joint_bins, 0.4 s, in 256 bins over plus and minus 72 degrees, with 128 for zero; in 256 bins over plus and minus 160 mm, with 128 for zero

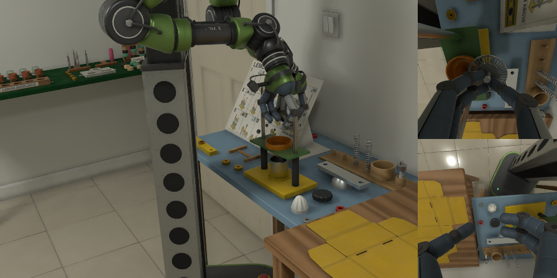R joints -22 -51 136 -40 -80 -93, 180 -256 281, 0 0 -100, -51 86 0, 36, tips 0 -27 130, 12 26 130, -12 26 130. L joints -67 -18 106 -40 -88 -89, 245 9 195, -1 0 -100, 92 38 -1, 1, tips 0 10 145, 12 -12 147, -12 -5 145. Torso joints 837. Base. Camera 59 -1466 732, -5 93 -37, 100 2 -7

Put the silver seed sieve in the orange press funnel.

128 128 128 128 128 128 72 128 128 128 128 128 128 128 128 128 114 127 128 128 137 118 0 128 128 128 128 128 128 128 128 128 128 128 128 128
